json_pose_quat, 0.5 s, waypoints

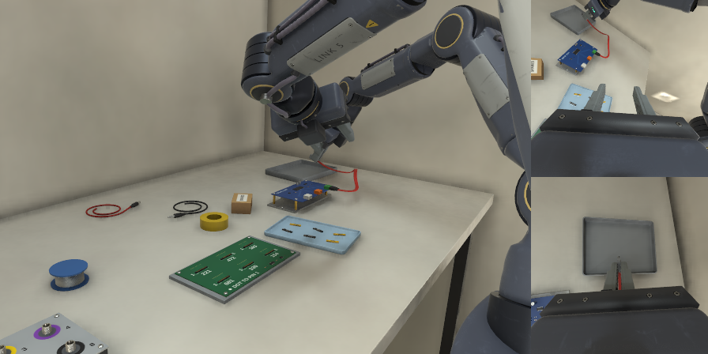R 581 -629 865, 49 -27 -83, -19 -96 21, 5. L 411 -228 996, -12 -84 -53, -93 -9 36, 50. Base. Camera 181 470 1131, 43 -86 -27, -89 -46 3
{"right": {"position": [0.581, -0.629, 0.865], "rotation": [0.126, 0.953, -0.064, 0.267], "gripper": 0.005}, "left": {"position": [0.411, -0.228, 0.996], "rotation": [0.429, 0.702, -0.520, 0.230], "gripper": 0.050}, "base": [0.000, 0.000, 0.000]}

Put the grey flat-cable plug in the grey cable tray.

{"right": {"position": [0.641, -0.649, 0.835], "rotation": [0.131, 0.952, -0.049, 0.272], "gripper": 0.000}}
